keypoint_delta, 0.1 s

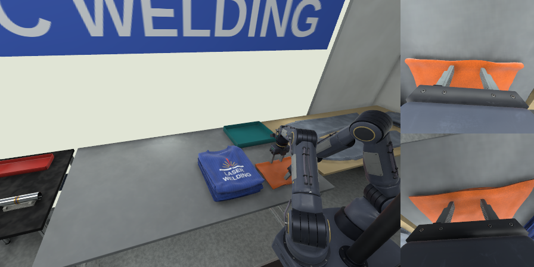R 561 785 777, -7 96 28, -96 1 -27, 62. L 520 784 920, 0 100 0, 96 0 28, 62. Base. Camera 1614, 2 54 84, 100 -3 0

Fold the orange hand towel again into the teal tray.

R500506500500500499500499499 L499506500501500501501500500 B500500500
